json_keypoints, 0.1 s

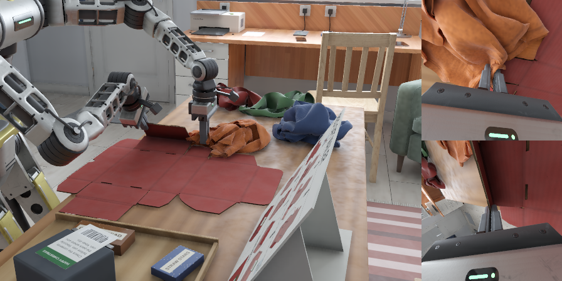R 356 190 66, 17 63 -76, -21 -73 -65, 2. L 534 185 26, 0 0 -100, -24 -97 0, 8. Base. Camera 579 -1168 534, -2 93 -35, 100 2 1
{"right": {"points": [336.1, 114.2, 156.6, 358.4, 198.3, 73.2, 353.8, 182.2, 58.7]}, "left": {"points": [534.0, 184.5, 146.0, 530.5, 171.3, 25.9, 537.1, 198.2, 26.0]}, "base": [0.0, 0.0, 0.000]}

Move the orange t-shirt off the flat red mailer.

{"right": {"points": [336.1, 114.4, 156.0, 358.0, 197.7, 71.8, 353.9, 183.1, 58.7]}, "left": {"points": [540.0, 186.3, 147.0, 537.8, 173.1, 27.0, 543.0, 198.4, 26.9]}}
